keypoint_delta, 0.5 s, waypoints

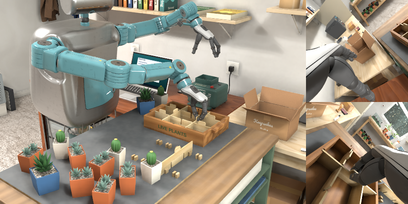R 196 621 1387, 4 99 -10, 77 -10 -63, 0, tips 15 38 124, 21 52 126, 4 54 125. L 254 431 1723, 0 100 0, -85 0 52, 96, tips 15 12 123, 21 -106 124, 4 -106 125. Base. Camera 695, 0 37 93, 100 -1 0

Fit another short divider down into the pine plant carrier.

R500501500492501506508499494t500494500i500507500m500506500 L500500500
